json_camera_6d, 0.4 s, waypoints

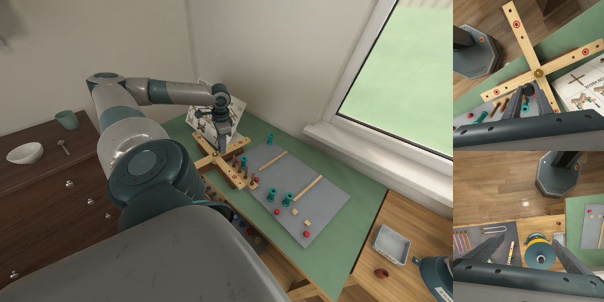R 628 274 148, 0 70 71, -47 -63 62, 128. L -22 -12 773, 1 70 71, -31 -67 67, 31. Base. Head 62 45. Camera 690, 0 -70 -71
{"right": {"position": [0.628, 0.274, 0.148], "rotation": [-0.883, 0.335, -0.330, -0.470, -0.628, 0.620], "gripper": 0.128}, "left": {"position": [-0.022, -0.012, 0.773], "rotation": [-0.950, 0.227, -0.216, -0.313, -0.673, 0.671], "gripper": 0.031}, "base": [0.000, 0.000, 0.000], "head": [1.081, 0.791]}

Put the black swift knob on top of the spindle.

{"right": {"position": [0.629, 0.274, 0.148], "rotation": [-0.883, 0.335, -0.330, -0.470, -0.628, 0.620], "gripper": 0.128}, "left": {"position": [-0.059, -0.008, 0.817], "rotation": [-0.892, 0.324, -0.315, -0.452, -0.638, 0.624], "gripper": 0.019}, "base": [0.000, 0.000, 0.000], "head": [1.081, 0.791]}
